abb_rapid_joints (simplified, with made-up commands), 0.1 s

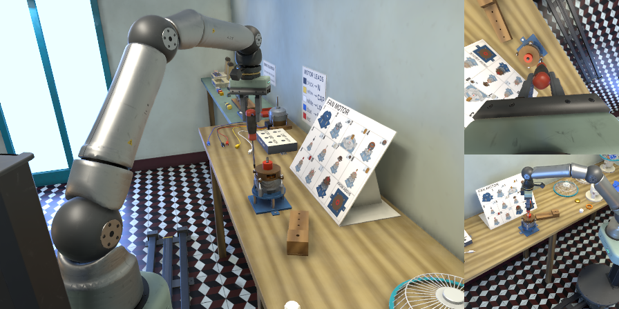R joints 11 36 -10 67 5 78 -12, 626 -173 283, 0 0 -100, 13 99 0, 31. Torso joints 507. Base. Camera -439 -409 610, 89 25 -38, 25 -97 -7
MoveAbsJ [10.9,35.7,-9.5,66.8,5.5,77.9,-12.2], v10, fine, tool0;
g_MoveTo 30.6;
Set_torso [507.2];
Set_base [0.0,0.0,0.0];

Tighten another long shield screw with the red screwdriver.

MoveAbsJ [10.9,35.9,-9.6,66.6,5.6,77.9,-12.2], v10, fine, tool0;
g_MoveTo 21.6;
